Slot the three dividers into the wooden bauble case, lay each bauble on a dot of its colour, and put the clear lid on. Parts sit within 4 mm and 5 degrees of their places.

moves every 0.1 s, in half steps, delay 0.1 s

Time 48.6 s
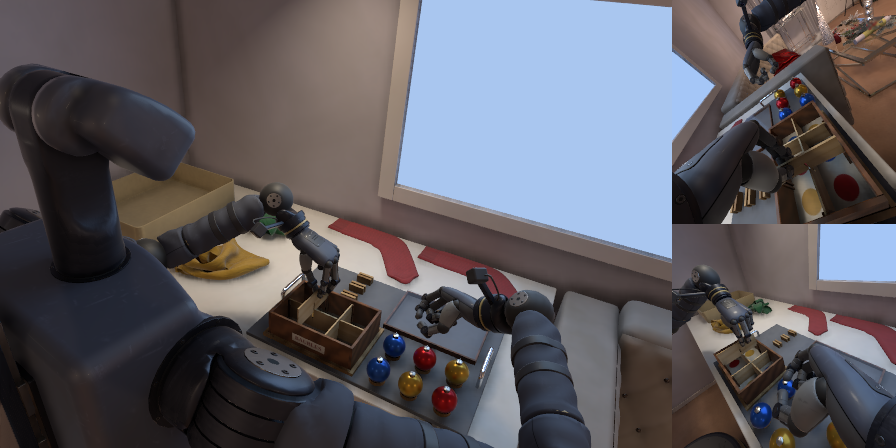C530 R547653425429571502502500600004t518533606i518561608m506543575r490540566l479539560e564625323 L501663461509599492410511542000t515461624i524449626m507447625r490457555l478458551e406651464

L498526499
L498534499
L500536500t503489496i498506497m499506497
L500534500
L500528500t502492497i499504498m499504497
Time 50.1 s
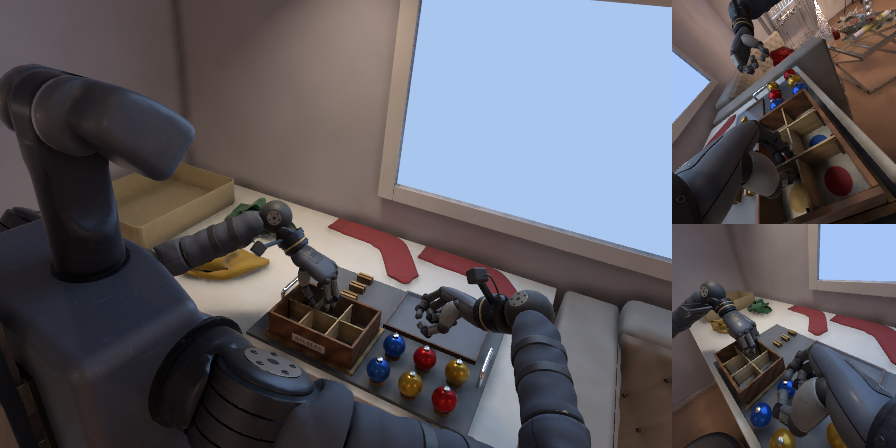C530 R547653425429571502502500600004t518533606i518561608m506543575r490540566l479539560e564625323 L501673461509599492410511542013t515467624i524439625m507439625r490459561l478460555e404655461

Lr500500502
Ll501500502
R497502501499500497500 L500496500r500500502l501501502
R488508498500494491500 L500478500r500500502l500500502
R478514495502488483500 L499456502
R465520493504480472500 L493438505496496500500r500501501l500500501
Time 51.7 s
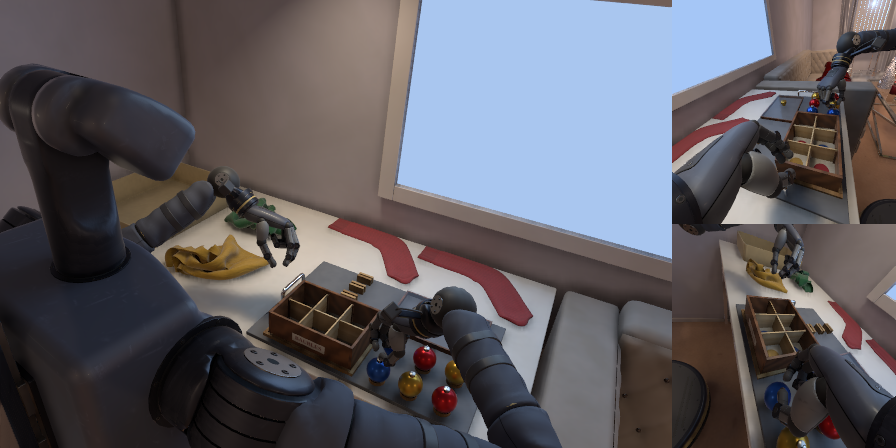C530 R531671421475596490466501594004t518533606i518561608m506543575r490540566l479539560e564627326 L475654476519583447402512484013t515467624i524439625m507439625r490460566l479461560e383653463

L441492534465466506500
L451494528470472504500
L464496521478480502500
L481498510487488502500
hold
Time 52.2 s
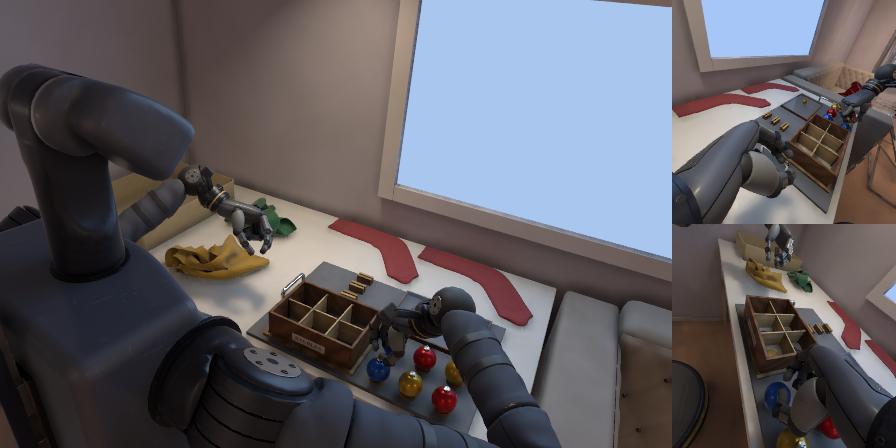C530 R531671421476597490466501594004t518533606i518561608m506543575r490540566l479539560e564627325 L463651483532567433410501457013t515467624i524439625m507439625r490460566l479461560e370653459

hold
hold
R503512499 L500500500
R503524499
R500520500
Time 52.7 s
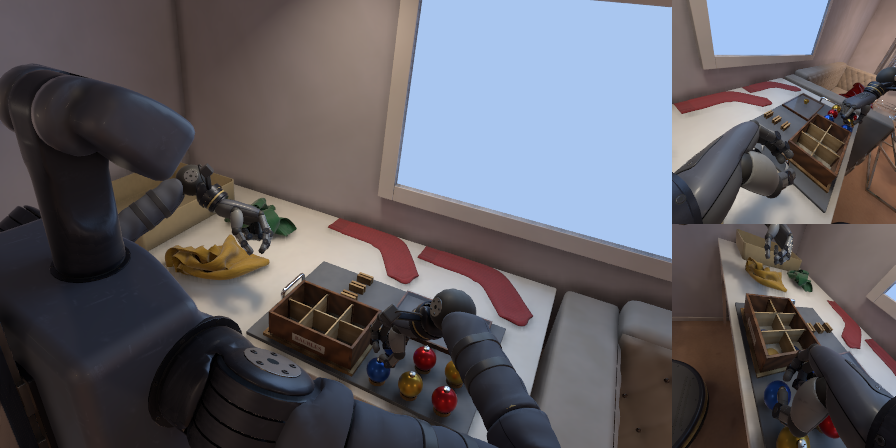C530 R531672421476597490467501594004t518533606i518561608m506543575r490540566l479539560e564627325 L463651483532567433410500456013t515467624i524439625m507439625r490460566l479461560e369653459

R500510500
hold
hold
Rt500504500i500496500
Rt500505500i500495500
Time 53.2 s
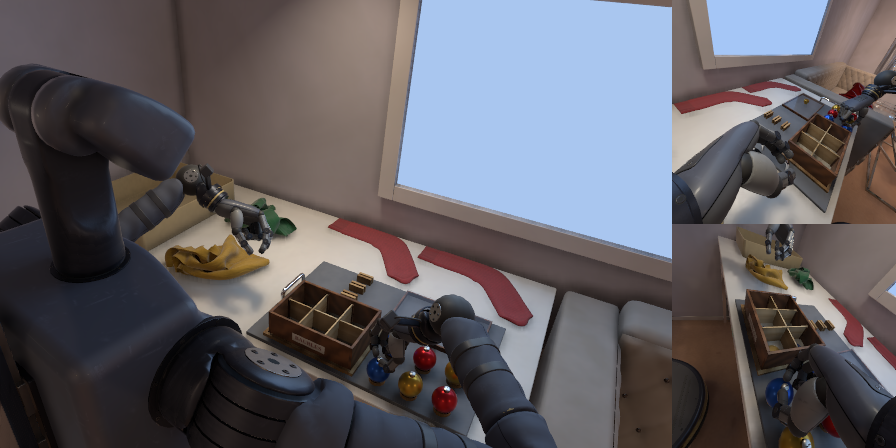C530 R531675421476597490466501594004t518533606i518561608m506543575r490540566l479539560e564628325 L463651483532567433410500456013t515467624i524439625m507439625r490460566l479461560e369653459

hold
Rt500499499i500499499
Rt500501498i500497498m500500498r500500498l500500498
Rm500500497r500500497
Rt500503499m500500497l501500497
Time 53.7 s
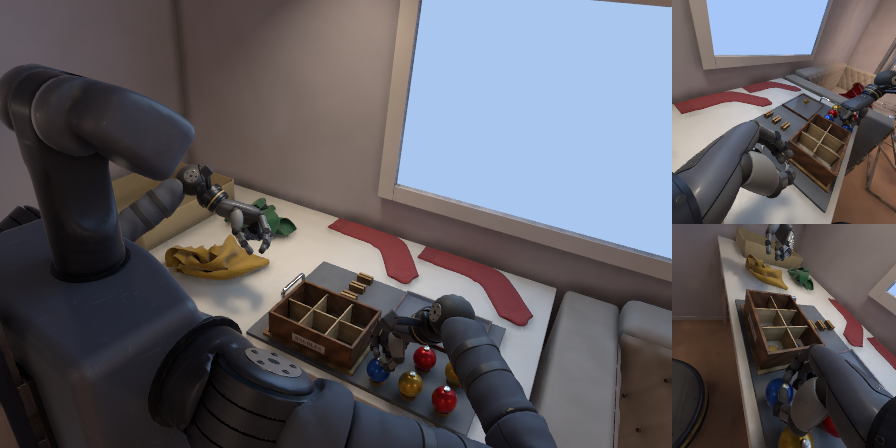C530 R531674421476597490466501594001t518535606i518558608m506543574r490540566l479539559e564628325 L463651483532567433410500456013t515467624i524439625m507439625r490460566l479461560e369653459

Ri501497499m500500497r500500497
Rm500500497r500500497l501501498
Rm500500497l500500498
Ri500497499m500500497r500501497l500500498
R500496500l500501498
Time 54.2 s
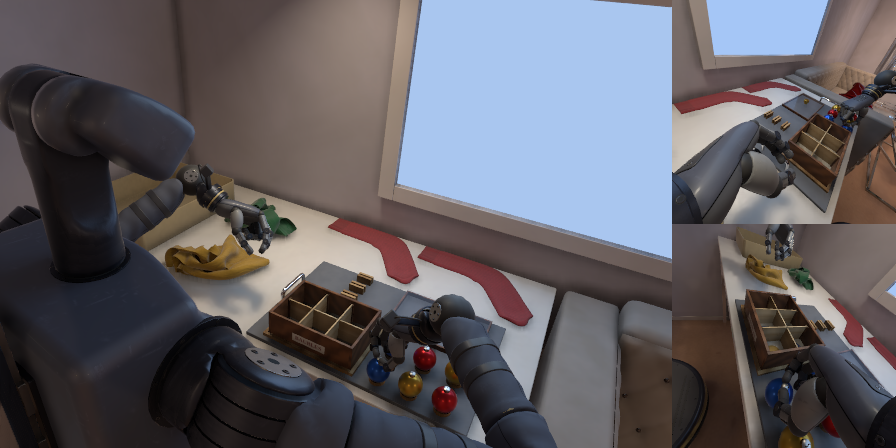C530 R531674421476597490466501594000t517535606i519558608m506543569r490540561l479540555e564628325 L463651483532567433410500456013t515467624i524439625m507439625r490460566l479461560e369653459

R500478500m500501498
R500456500
R497434501
R489422508499500502500e509472512
R463436530
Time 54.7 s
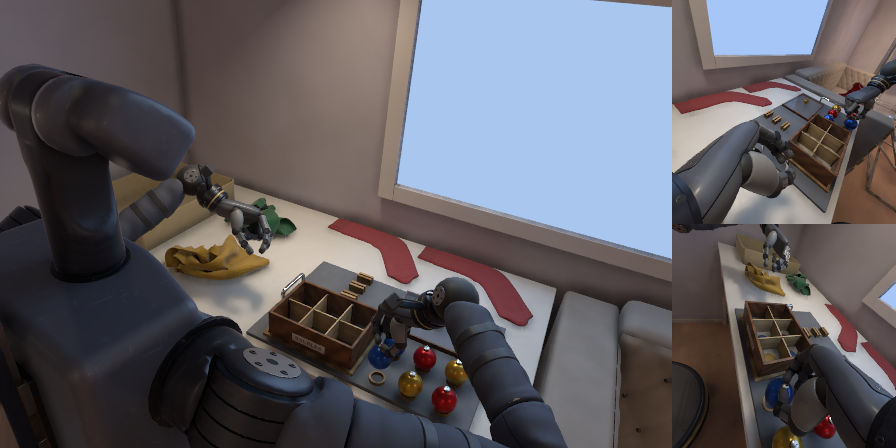C530 R531663421476597490467501594001t517535606i518558608m506544566r490541559l479541553e565625326 L463651483532567433410500456013t515467624i524439625m507439625r490460566l479461560e369653459

R436462552
R419484566
R415496570
R418504567
R426504562
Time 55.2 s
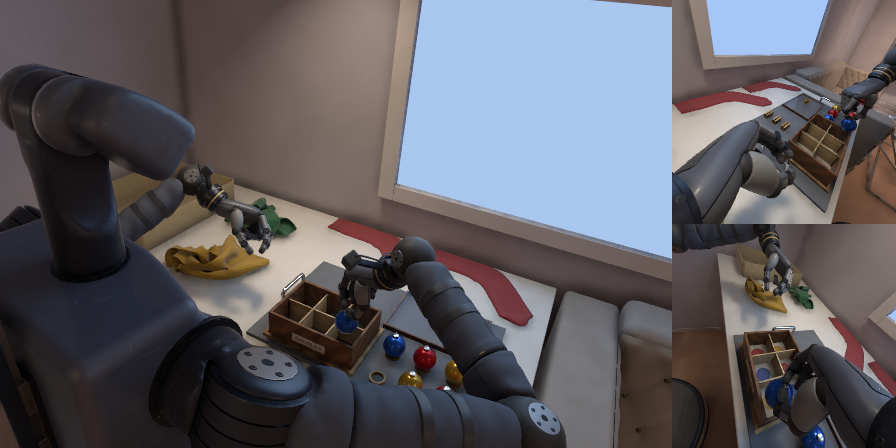C530 R512656437475596489466502594001t517535606i518558608m506544566r490541559l479541553e564625345 L463651483532567433410500456013t515467624i524439625m507439625r490460566l479461560e369653459

R440506547t501504499i501496498r500501500e482504563
R458506532m500500499r500501499l500500499
R481504515
R496502503t500503499i500497499
Rt500502499m500500501r500500501l500500501
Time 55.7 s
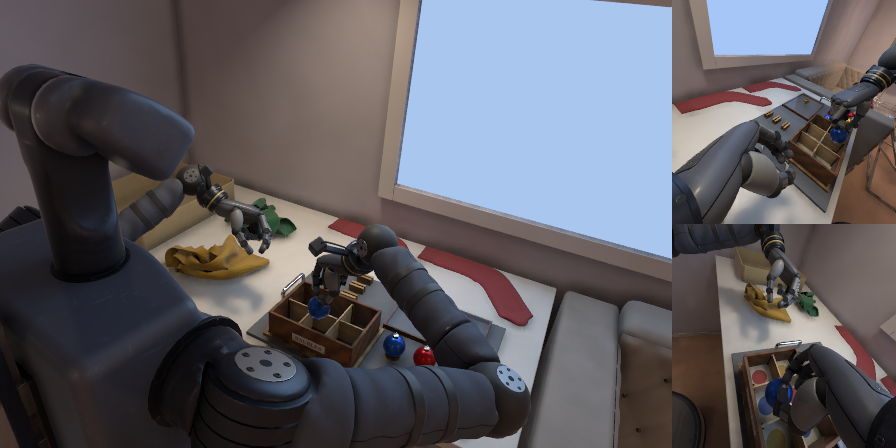C530 R500658446475596490466502594001t518535607i519558608m506544565r490542558l478541553e559627360 L463651483532567433410500456013t515467624i524439625m507439625r490460566l479461560e369653459

R500500500502500501500m500500502
Rr500499502
Rl501500501
hold
hold
R499516497498500499500
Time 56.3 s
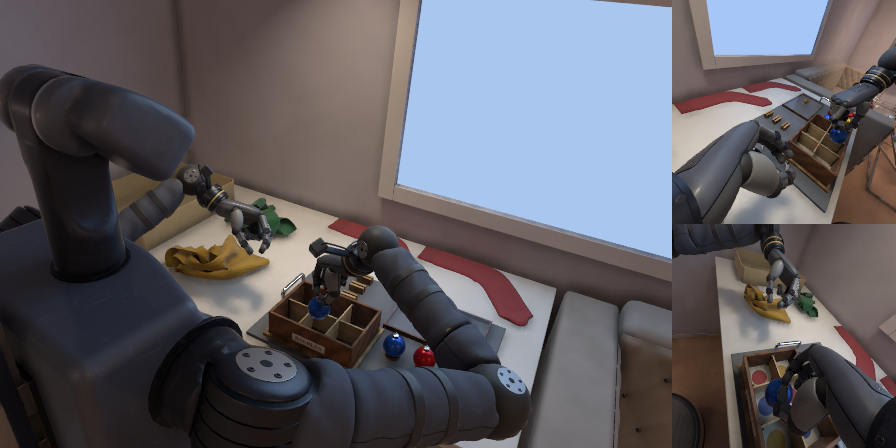C530 R500658446475596490466501594001t518535607i518558608m506544567r490541560l479541554e560627360 L463651483532567433410500456013t515467624i524439625m507439625r490460566l479461560e369653459

R499532497
R500546500498500499500
R500550500498502499500
R498546499
R500538500
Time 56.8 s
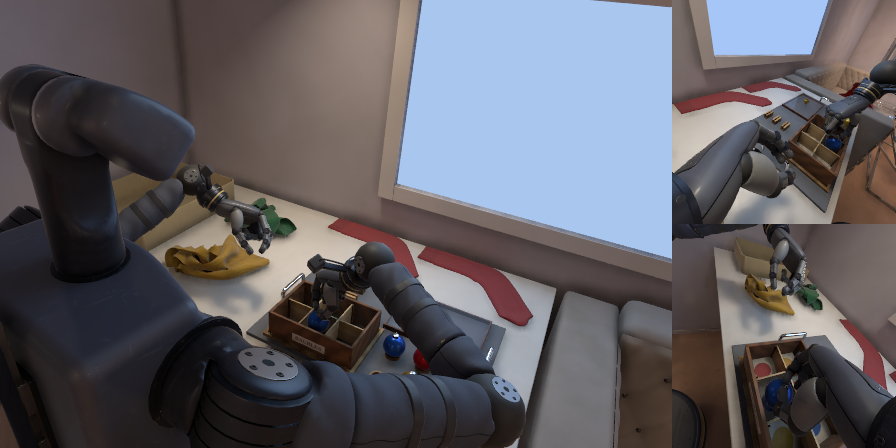C530 R500668446476596489467503594001t518535607i518558608m506544567r490541560l479541554e558631359 L463651483532567433410500456013t515467624i524439625m507439625r490460566l479461560e369653459

R500530500
R501522498i500498499m500500501
R500510500t500501500i500499500
R500502500t500499500i500501500m500500499
Rt500497501i500502500m500500499
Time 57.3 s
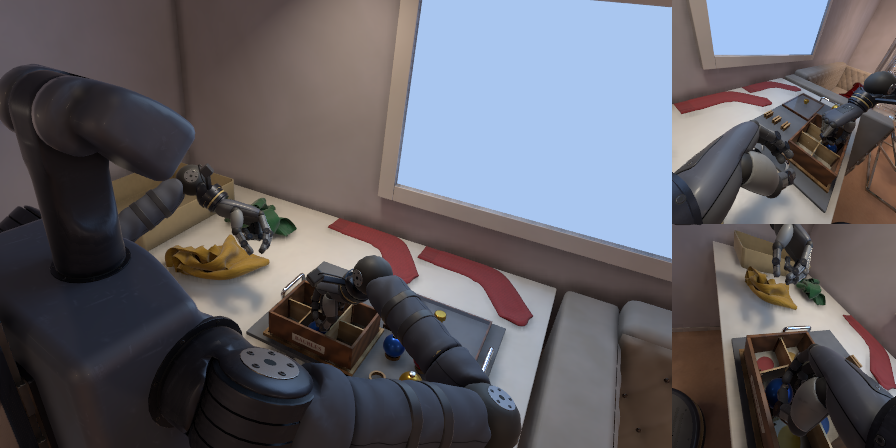C530 R500674446476596489467503594001t518535607i518558609m506544568r490541560l479541554e557635358 L463651483532567433410500456013t515467624i524439625m507439625r490460566l479461560e369653459

Rt500497500i500502500
Ri500502500
Rt500500499i500502500m500500503r500500502l500500502
Rm500499505r500499503
Ri500500499m500500505
Rm500500504r500499503l500500502
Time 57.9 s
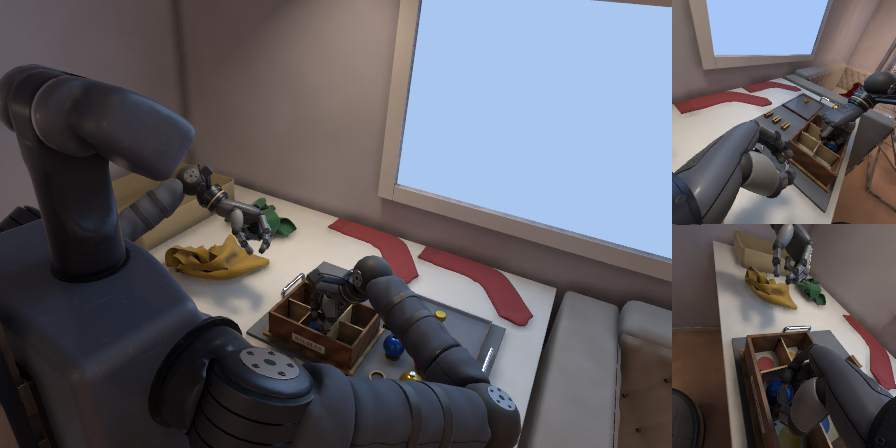C530 R500674446476596489467503594005t518533606i518562609m506543570r491540563l479541556e557635358 L463651483532567433410500456013t515467624i524439625m507439625r490460566l479461560e369653459

Rm500500503
R500496500
R503476499r499500502l500499501
R513458498500500496500l500498502
R548466492502500483500
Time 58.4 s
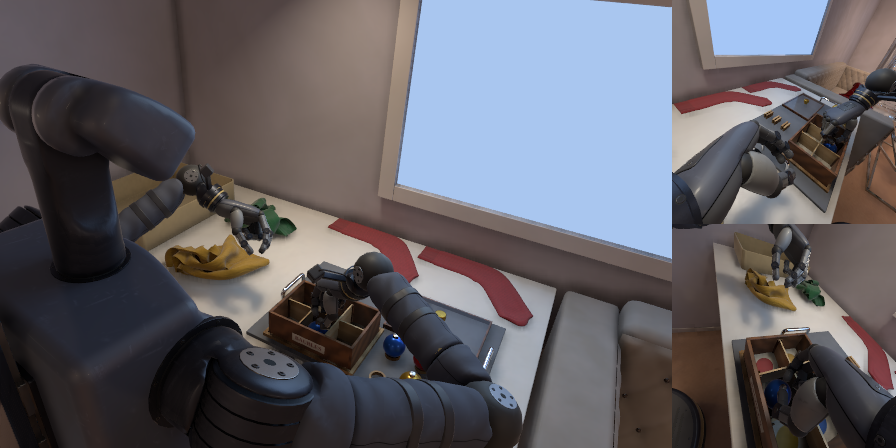C530 R501671446476596489467503594004t518533606i518561608m506543574r490540566l479540558e558634358 L463651483532567433410500456013t515467624i524439625m507439625r490460566l479461560e369653459

R584484484505498469500
R604494479507498463500e525462459
R610500477507500461500
R607506478506500464500
R596512481504500471500
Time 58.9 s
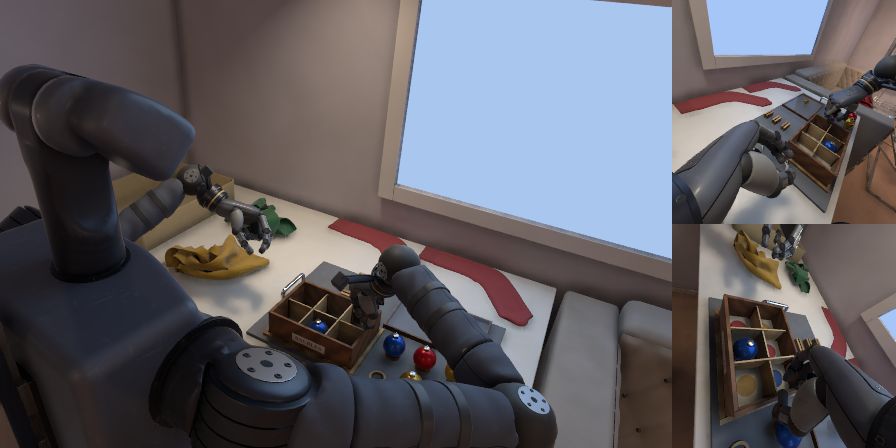C530 R527667441506600495468507595004t518533606i518561608m506543574r490540566l478539560e563625350 L463651483532567433410500456013t515467624i524439625m507439625r490460566l479461560e369653459

R576514486502500479500
R551514489502500488500
R526510494
hold
hold
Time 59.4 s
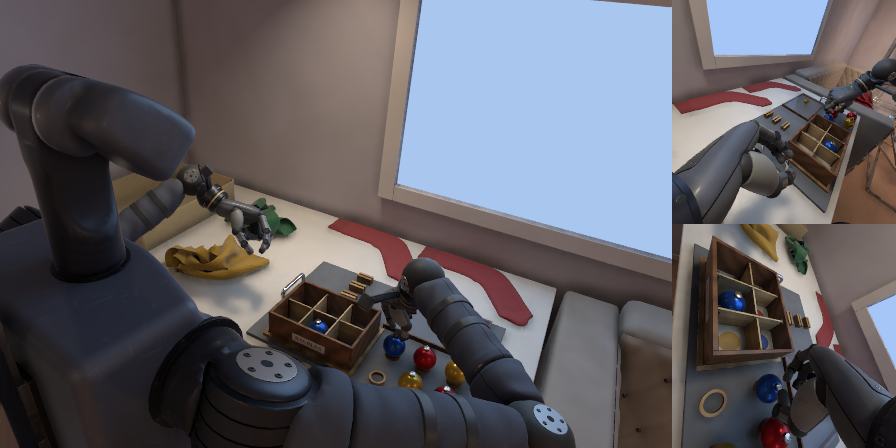C530 R542671438519598497469509595004t518533606i518561608m506543574r490540566l478539560e565624342 L463651483532567433410500456013t515467624i524439625m507439625r490460566l479461560e369653459

hold
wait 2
R499510502
R499522502
R499520502
R500510500
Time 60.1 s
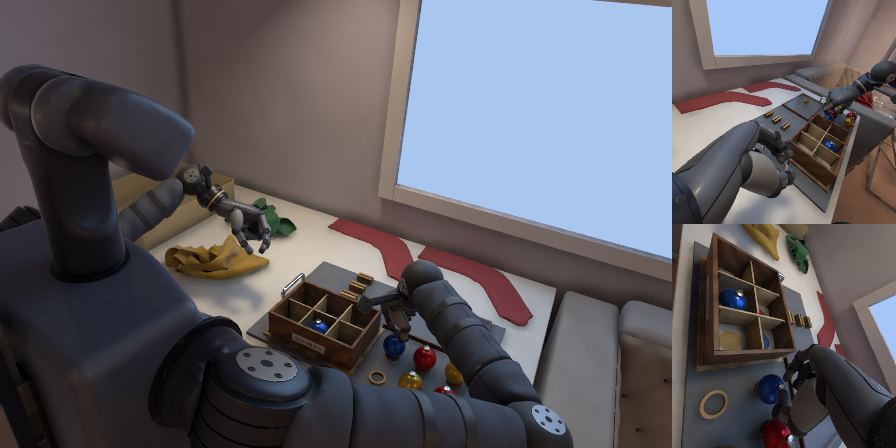C530 R542673439519598497469509595004t518533606i518561608m506543574r490540566l478539560e565625342 L463651483532567433410500456013t515467624i524439625m507439625r490460566l479461560e369653459

R500504500
hold
hold
Rt500504500i500496500
Ri500495500
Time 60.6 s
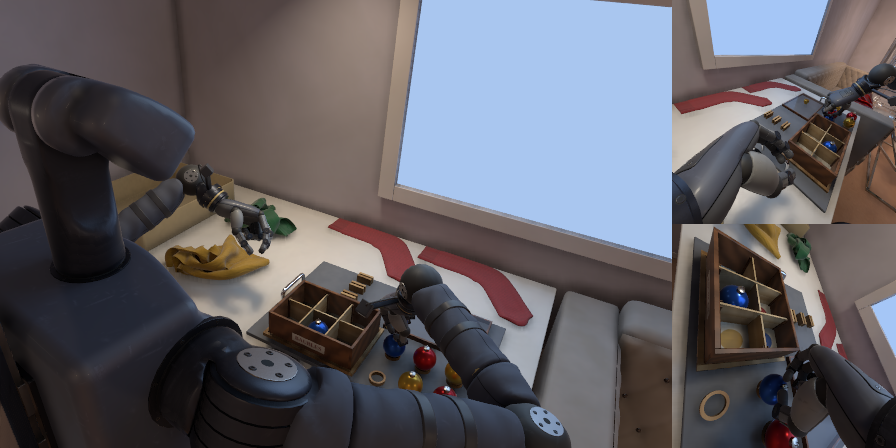C530 R542674439519598497469509595004t518533606i518561608m506543574r490540566l478539560e564625342 L463651483532567433410500456013t515467624i524439625m507439625r490460566l479461560e369653459

Rt500504500
Rt500498500i500499500
Rt500501498i500498498m500500499r500501498l501501499
Rt500502498i501497498m500500497r500500497l501500497
Rt500503498i501496498l501500497
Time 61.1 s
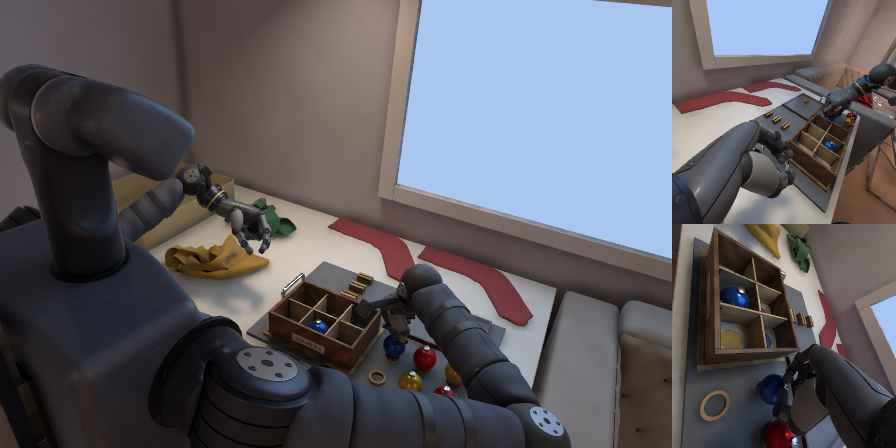C530 R542674439519598497469509595001t518534606i518558608m506543574r490540566l479539559e564625342 L463651483532567433410500456013t515467624i524439625m507439625r490460566l479461560e369653459

Rt500503499m500500497r500500497l501500497
Rt500502500i500498499m500500497r500500497
Rm500500497l500501498
Rr500501498
R500496500
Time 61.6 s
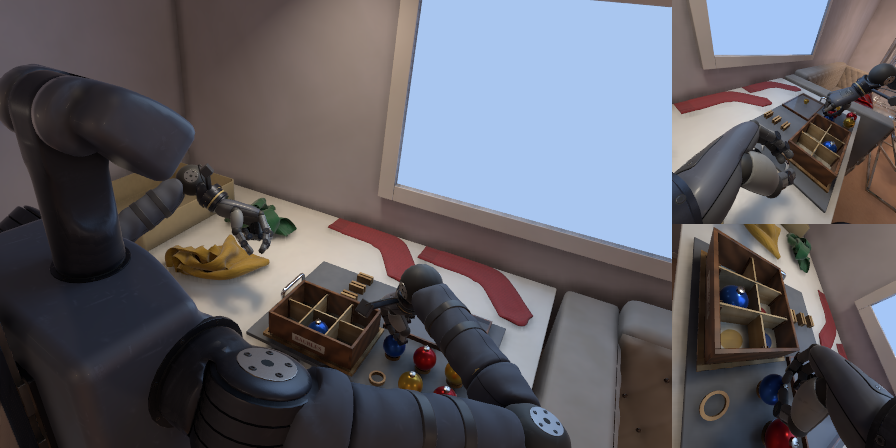C530 R542674439519598497469509595001t517535606i518558608m507543569r490540562l479540555e564625342 L463651483532567433410500456013t515467624i524439625m507439625r490460566l479461560e369653459

R500480500
R500460500
R500438500
R494426503e506464514
R470436522
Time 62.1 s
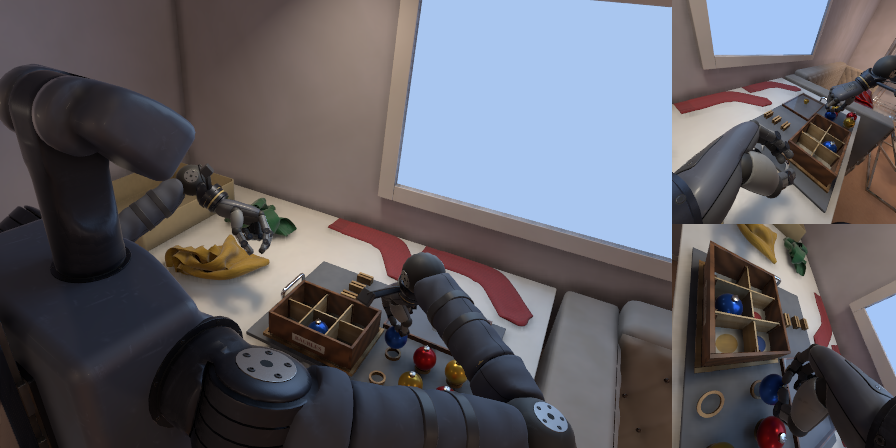C530 R542668439519598497469509595001t518535606i518557608m507543568r490540561l479540555e565622342 L463651483532567433410500456013t515467624i524439625m507439625r490460566l479461560e369653459

R444456540
R432480550
R434496551
R447506540
R463508526
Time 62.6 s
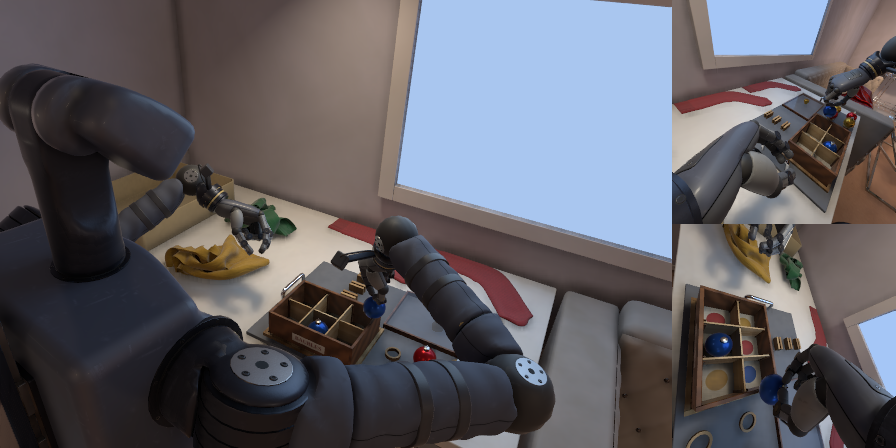C530 R528656449519598497469509595001t518535606i518557608m507543568r490540561l479540555e562619358 L463651483532567433410500456013t515467624i524439625m507439625r490460566l479461560e369653459

R482506513
hold
hold
hold
hold
R499522497501504498500
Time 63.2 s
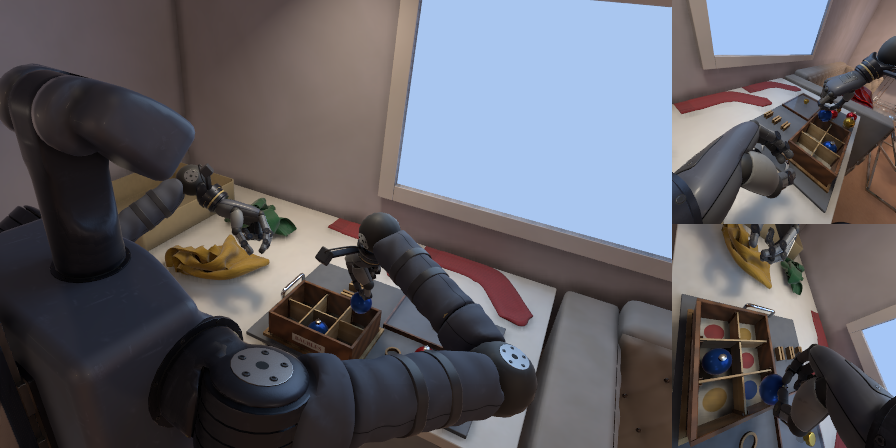C530 R523657453519598497469509595001t518535606i518557608m507543568r490540561l479540555e560620363 L463651483532567433410500456013t515467624i524439625m507439625r490460566l479461560e369653459

R500546496502508496500
R500560496
R501560498503502499500e498520492
R500548500e497518494
R498532499i500498500e496514498
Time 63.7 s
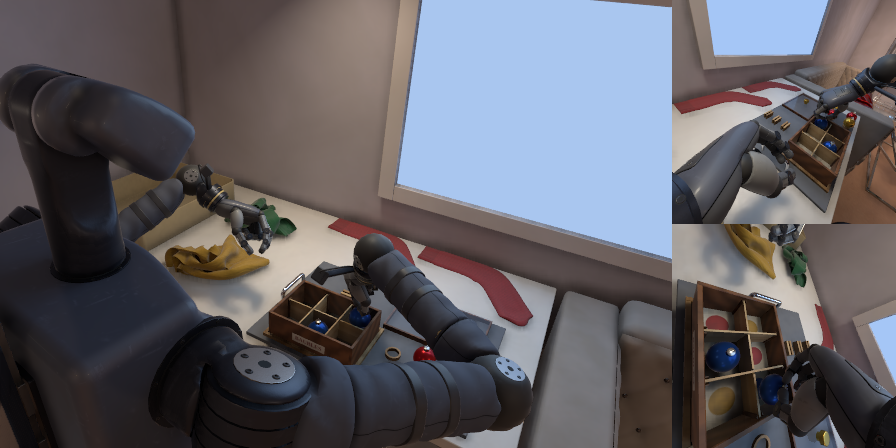C530 R523667452521598497473509596001t518535606i518557608m507543568r490540561l479540555e560625361 L463651483532567433410500456013t515467624i524439625m507439625r490460566l479461560e369653459

R498516499t500501500i500499500
Rt500499500i500501500
R500500500t500497500i500503499
hold
Rt500499500m500500502r500500502l500500502
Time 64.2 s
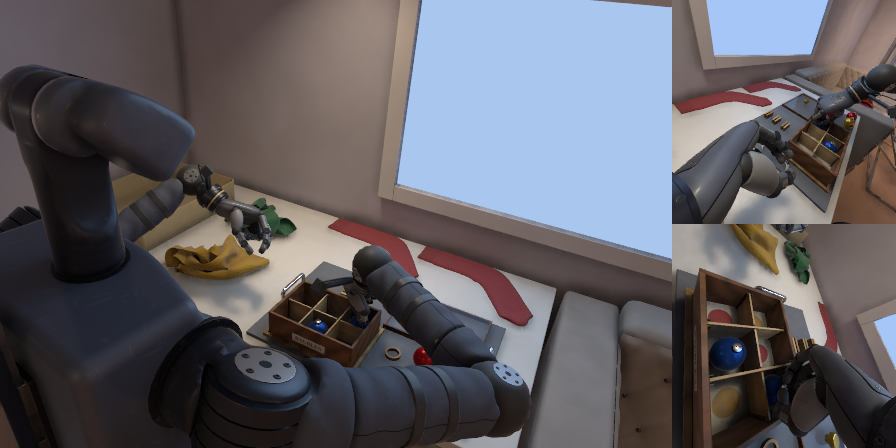C530 R523673452521598498473508596002t517534606i518558608m507543568r490540561l479540555e560627360 L463651483532567433410500456013t515467624i524439625m507439625r490460566l479461560e369653459

Rm500500504l500499502
Ri500501501m500500505r500500502l501499503
Rr500500502l501499503
Rm500500502r500500502l500500502
Rm500500501r500500502l500500502
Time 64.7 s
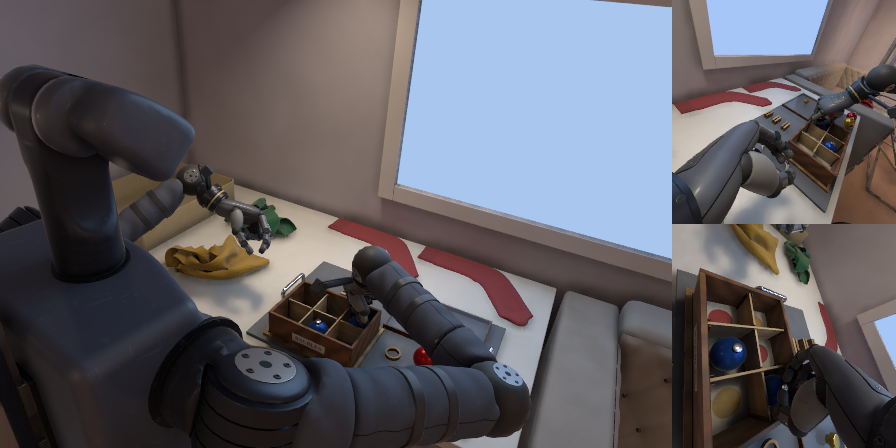C530 R523673452521598498473508596004t517533606i518561608m507543573r490540564l479539558e559627360 L463651483532567433410500456013t515467624i524439625m507439625r490460566l479461560e369653459

R501496498r500500502
R504478497499500502500
R513462493499500506500m500500501
R544470474494500524500
R575486454491502543500
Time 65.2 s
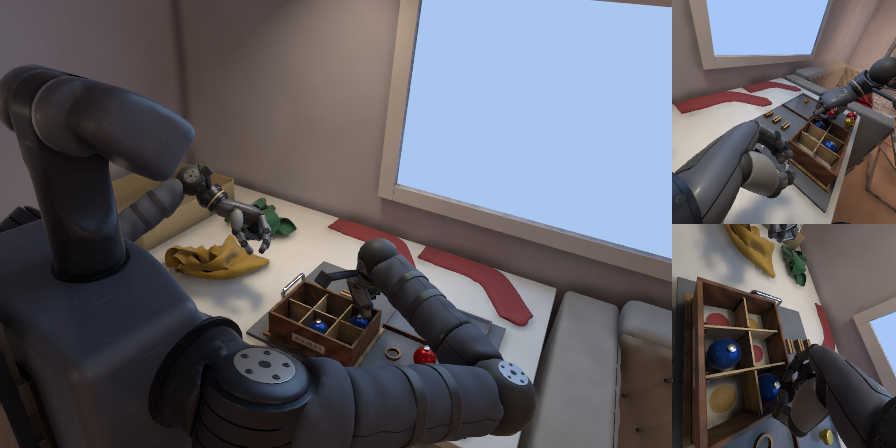C530 R525668451517599497472508596004t517533606i518561608m507543574r490540566l479539560e560625359 L463651483532567433410500456013t515467624i524439625m507439625r490460566l479461560e369653459

R592496443489502553500
R595502442491502554500
R591506445491502550500
R583512447492502544500
R566516458495500531500
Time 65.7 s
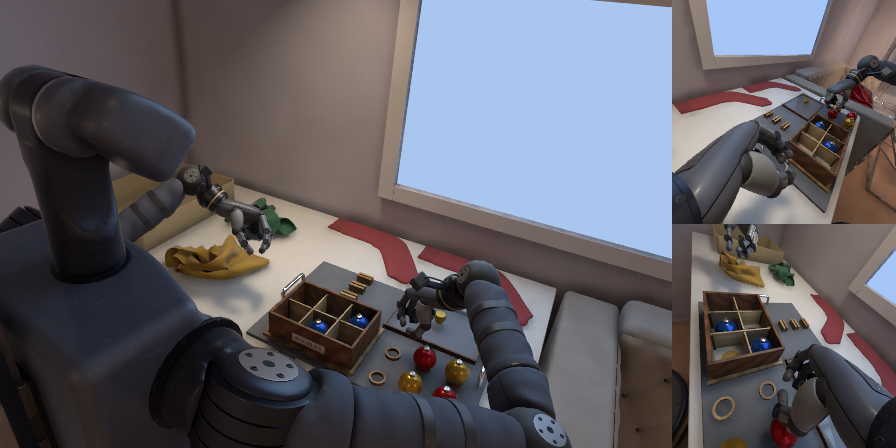C530 R548668436471595488472503596004t517533606i518561608m507543574r490540566l479539560e564626341 L463651483532567433410500456013t515467624i524439625m507439625r490460566l479461560e369653459

R546516470497500519500
R522508485498500508500
hold
hold
hold
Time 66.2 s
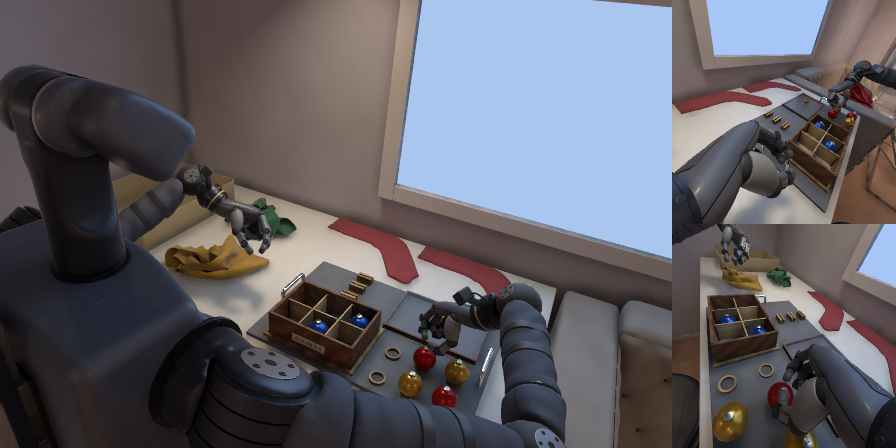C530 R556670430459590486472502596004t517533606i518561608m507543574r490540566l479539560e564628338 L463651483532567433410500456013t515467624i524439625m507439625r490460566l479461560e369653459

hold
R497514501
R497524501
R498520499
R500508500
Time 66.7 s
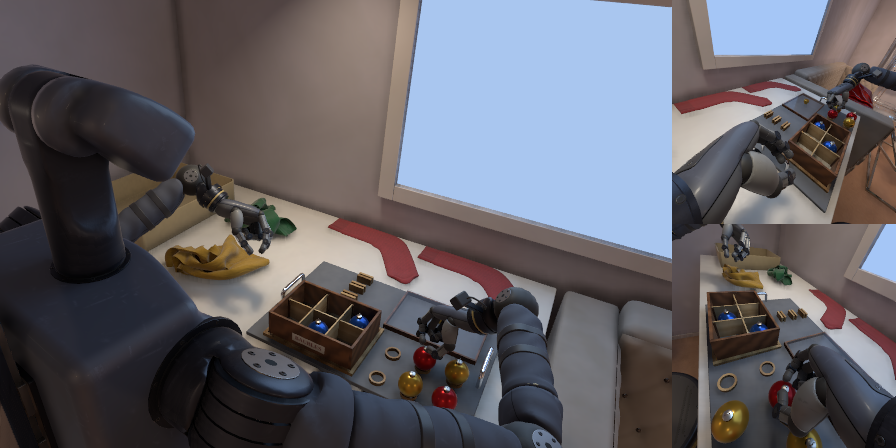C530 R555674430459590486471502596004t517533606i518561608m507543574r490540566l479539560e564629338 L463651483532567433410500456013t515467624i524439625m507439625r490460566l479461560e369653459

R500504500
Rt500504500i500495500
Rt500505500
Ri500494500
Rt500499500i500499499
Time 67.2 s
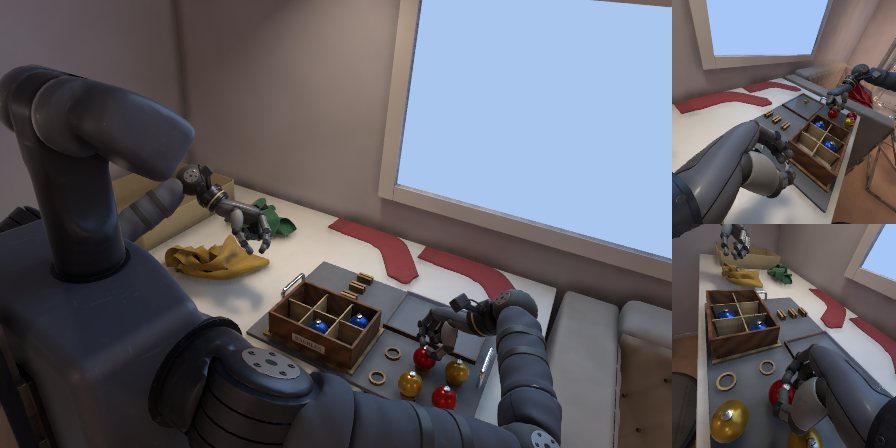C530 R555674430459590486472502596000t518535607i518558609m507543574r490540566l479539560e563630338 L463651483532567433410500456013t515467624i524439625m507439625r490460566l479461560e369653459

Rt500501498i501497497m500500498r500500498l500500498
Rt500502498i501496497m500500497r500500497l501500497
Rt501504498m500500497
Rm500500497r500500497l501501497
Rm500500497r500500497
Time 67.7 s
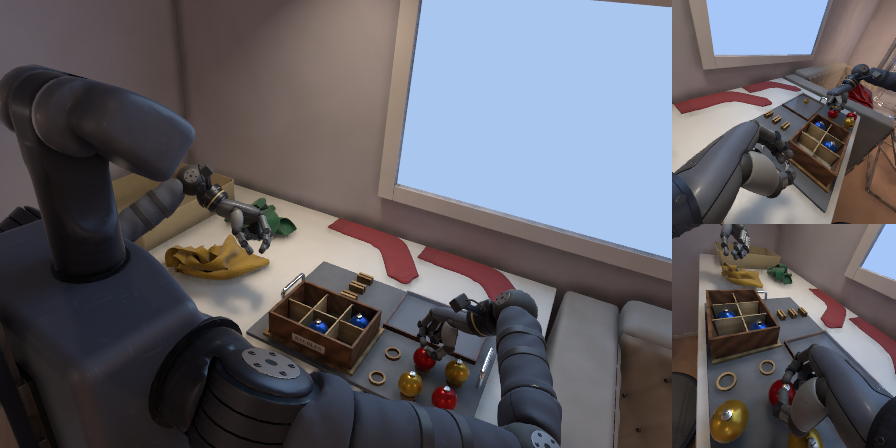C530 R555674430459590486472502596001t518535606i519557608m507543572r490540563l479539557e563630338 L463651483532567433410500456013t515467624i524439625m507439625r490460566l479461560e369653459

Rt500502499i500497499m500500497l500500498
Ri500498499m500500497r500501498l500501498
R500496500m500501498l500501499
R500474500e505484498
R500448500m500500501l500500501e508474498
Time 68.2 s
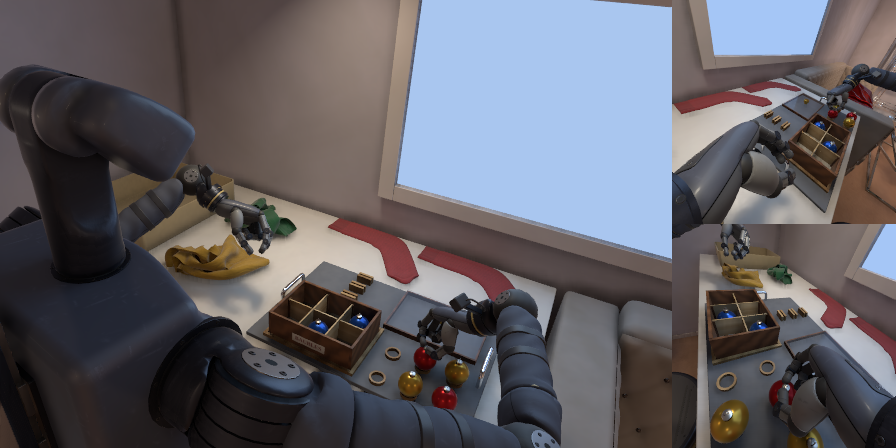C530 R555674430459590486472502596001t518535606i518557608m507544567r490541560l479541554e563630339 L463651483532567433410500456013t515467624i524439625m507439625r490460566l479461560e369653459

R492424502e509470500
R477416508e507472504
R444440520e503484511
R408472532e499496522
R386492539e496506529
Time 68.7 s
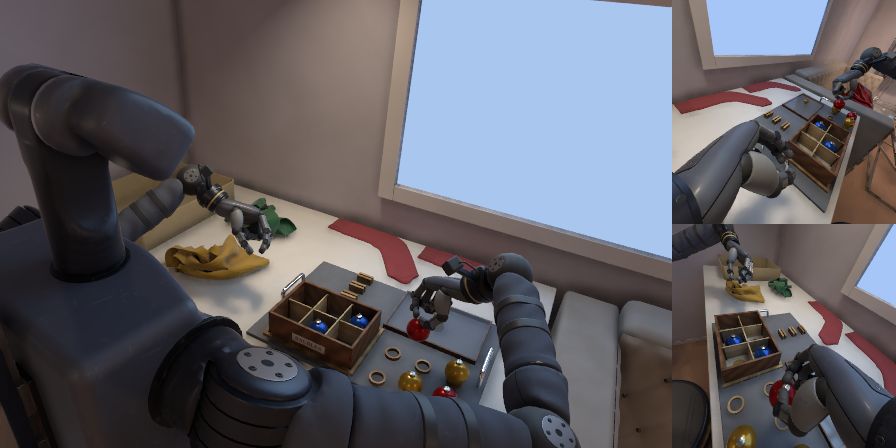C530 R547657433459590486472502596001t518535606i518557608m507543568r490541560l478540555e565623339 L463651483532567433410500456013t515467624i524439625m507439625r490460566l479461560e369653459

R382498541e493506537
R383500539
R383500539
R383500539
R385500540
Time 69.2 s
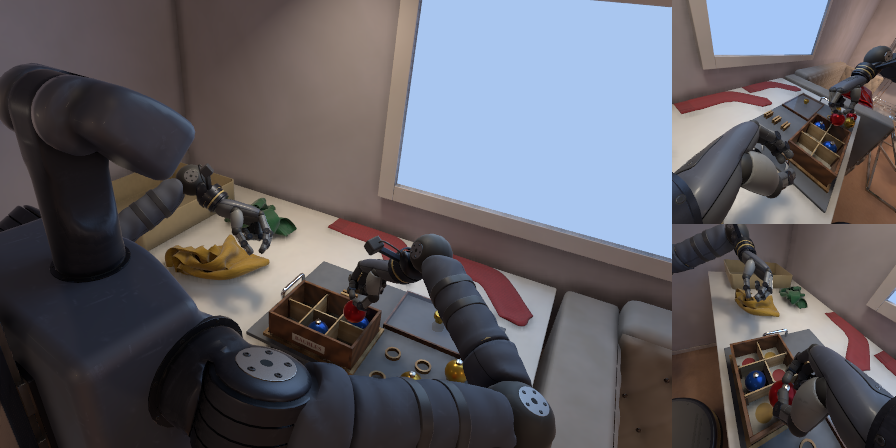C530 R518656443459590486472502596001t518535606i518557608m507543568r490541560l478540555e563625350 L463651483532567433410500456013t515467624i524439625m507439625r490460566l479461560e369653459

R388504540e477502567
R397506535
R420506527
R442504519
R470502509
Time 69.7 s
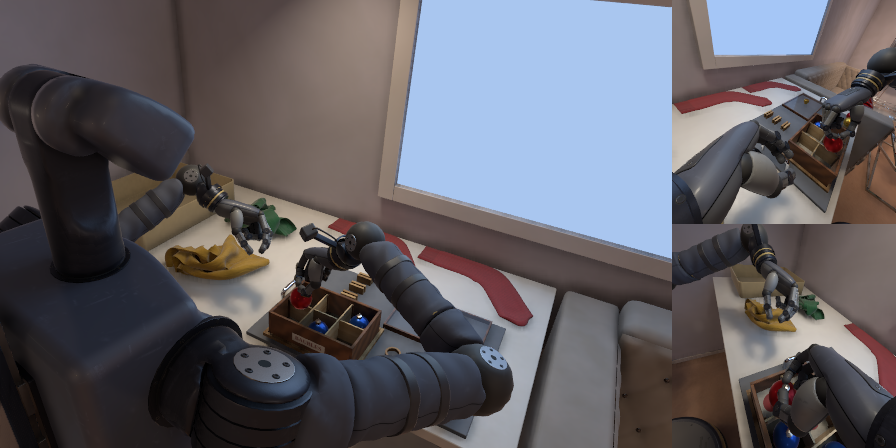C530 R488658453459590486471502596001t518535606i518557608m507543568r490541560l478540555e556626368 L463651483532567433410500456013t515467624i524439625m507439625r490460566l479461560e369653459

hold
hold
hold
hold
hold
R500524500499502506500
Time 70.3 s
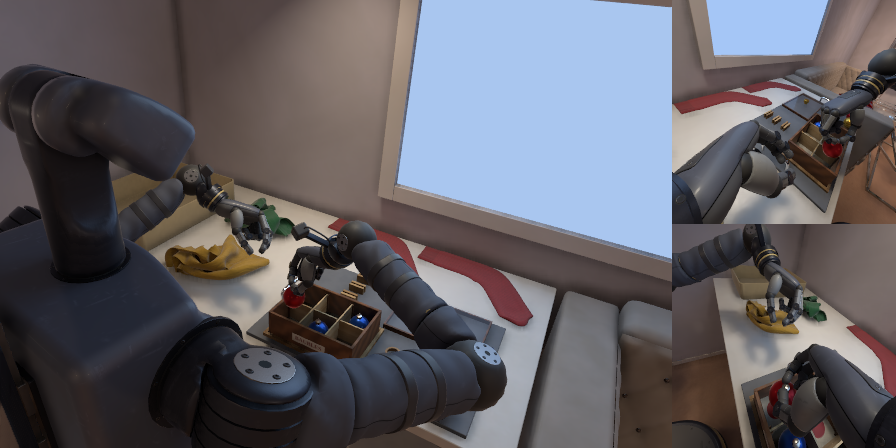C530 R486658454459590486472502596001t518535606i518557608m507543568r490541560l478540555e555627370 L463651483532567433410500456013t515467624i524439625m507439625r490460566l479461560e369653459

R501550498497504510500
R501562498498502508500
R502560501
R500548500
R498534499i500498499r500500501
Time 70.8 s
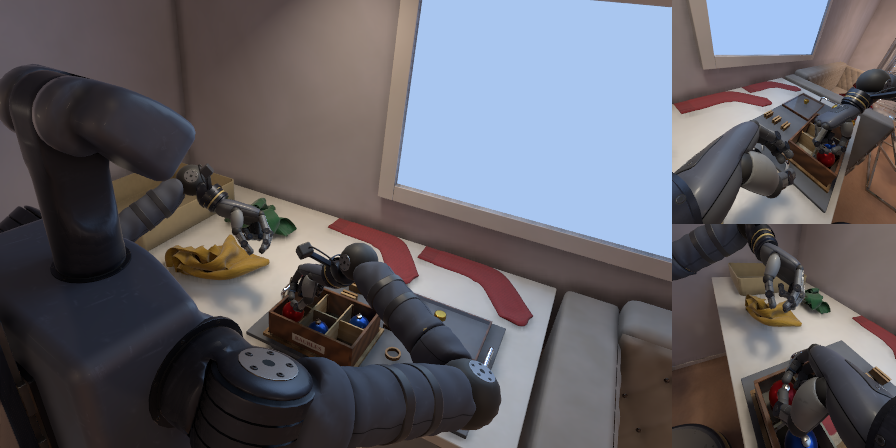C530 R486669454454588485473502596001t518535606i518557608m507543568r490541560l478540555e553634368 L463651483532567433410500456013t515467624i524439625m507439625r490460566l479461560e369653459

R501516498t500501500i500499500r500500501
R501504498t500499500i500501500r500500499
Rt500497501i500502500r500500499
Ri500502500
Rt500498500
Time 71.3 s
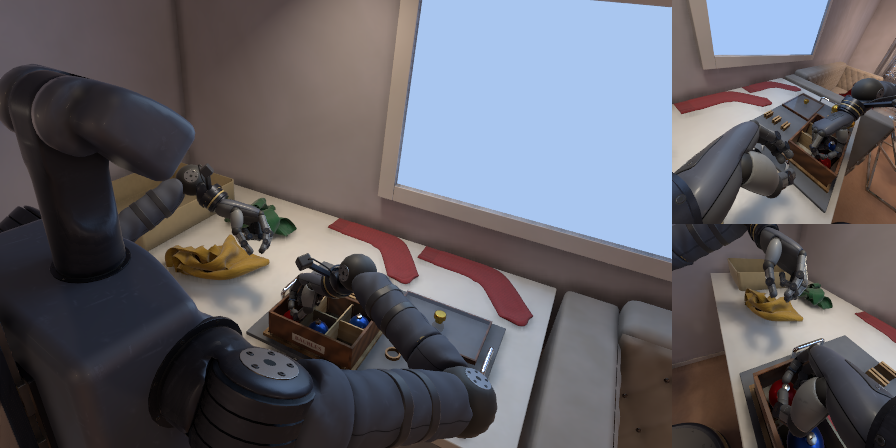C530 R486674454454588485473502596002t518534606i518559608m507544568r490541560l478540555e553636367 L463651483532567433410500456013t515467624i524439625m507439625r490460566l479461560e369653459

Rt500500499i500502500m500500502r500500502l500500501
R500500500l500500502
Rt500501500m500500504r500500503l500499503
Rm500500504l501499503
Rr500500502
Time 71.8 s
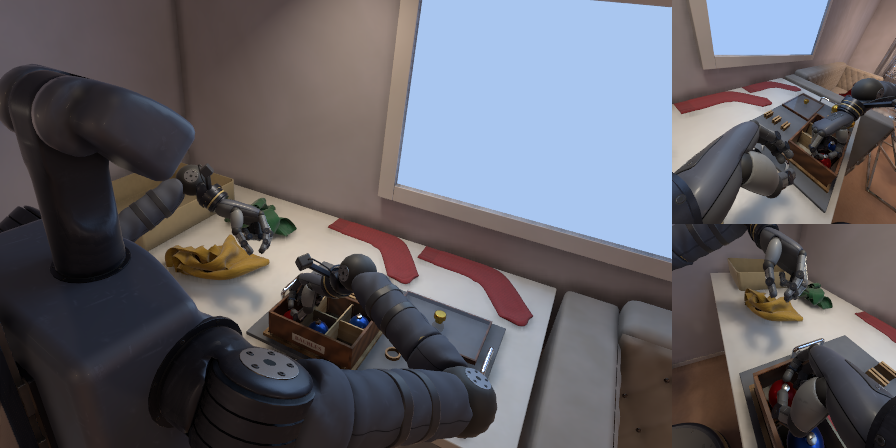C530 R486674454455588485473502596005t518533606i518561608m507543570r490541562l478540557e553636367 L463651483532567433410500456013t515467624i524439625m507439625r490460566l479461560e369653459

R500496500r500500502
R500478500l500500501
R507462495m499500501r499500502
R534468475503500495500
R562482456506498489500r500499501e535474444
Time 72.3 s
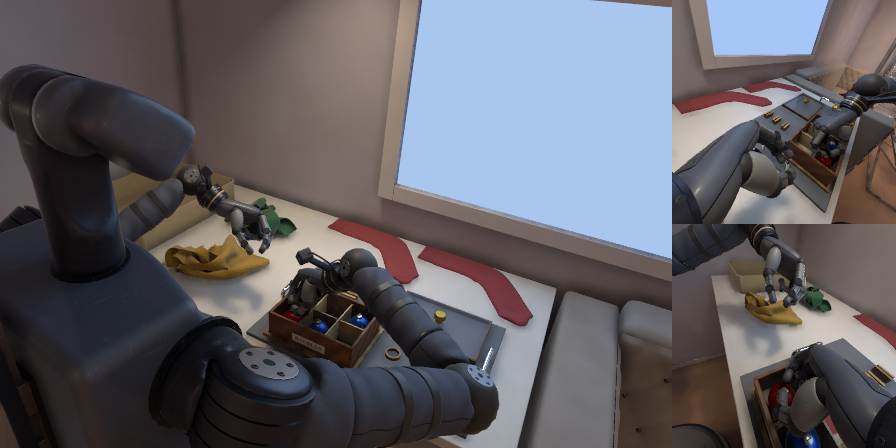C530 R486670453454588485473502596004t518533606i518561608m507543574r490541565l479539559e554635367 L463651483532567433410500456013t515467624i524439625m507439625r490460566l479461560e369653459

R580490443507498488500
R586496437507498488500
R586500437507496488500
R588500438507496488500
R588500438508498486500
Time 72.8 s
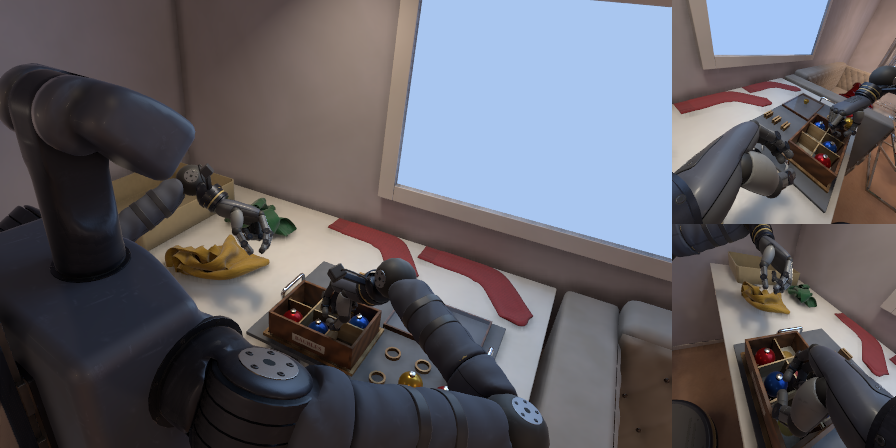C530 R505667440464593490472499596004t518533606i518561608m506543574r490540566l479539559e562629347 L463651483532567433410500456013t515467624i524439625m507439625r490460566l479461560e369653459

R586500437508498486500
R588500438507496488500e508470418
R587504440506496489500
R583508443505498491500
R574514447502498492500
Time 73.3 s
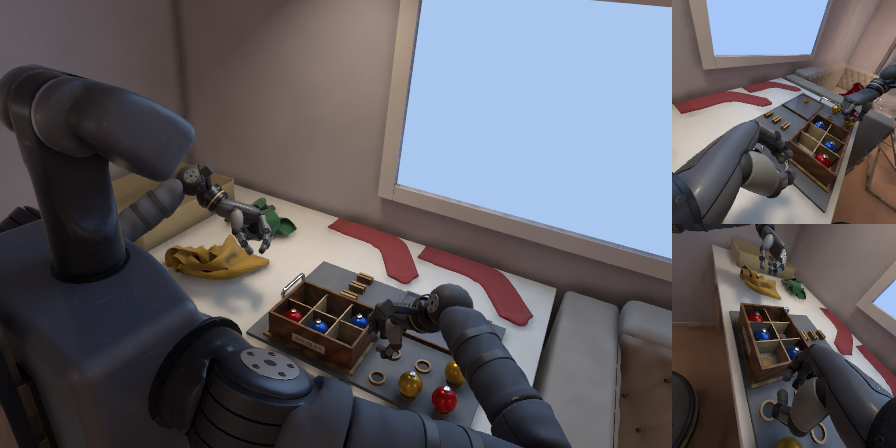C530 R532668422476597497469495595004t518533606i518561608m506543574r490540566l479539559e565622323 L463651483532567433410500456013t515467624i524439625m507439625r490460566l479461560e369653459

R559512459503500495500
R540510472502500496500
R521506486
hold
hold
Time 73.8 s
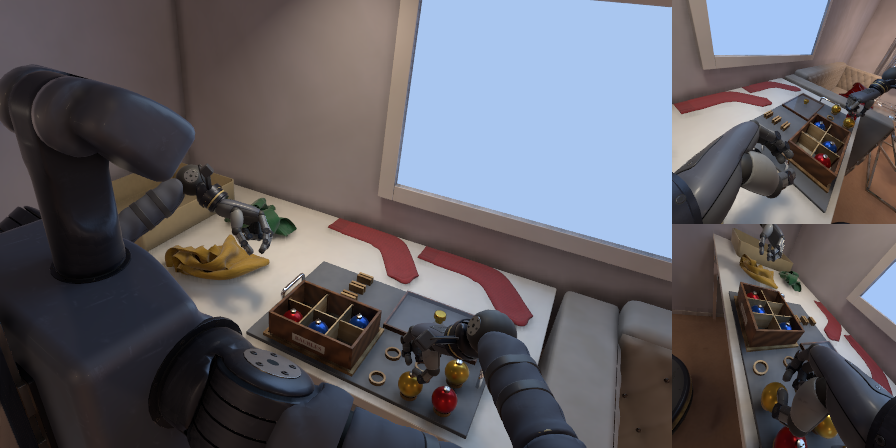C530 R546671413481598499468494594004t518533606i518561608m506543574r490540566l479539559e564620312 L463651483532567433410500456013t515467624i524439625m507439625r490460566l479461560e369653459

hold
hold
R500512500
R502524501
R502520501
R500510500
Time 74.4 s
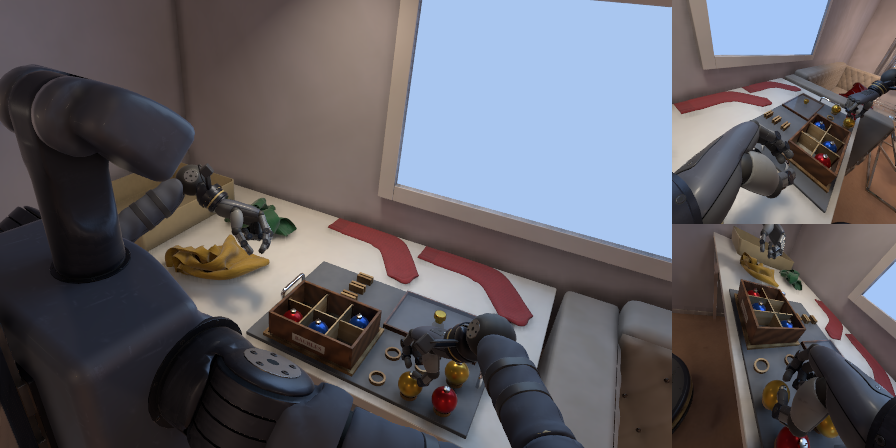C530 R546673413481598499468495595004t518533606i518561608m506543574r490540566l479539559e564621313 L463651483532567433410500456013t515467624i524439625m507439625r490460566l479461560e369653459

hold
hold
Rt500504500i500495500
Rt500505500
R500500500i501495500
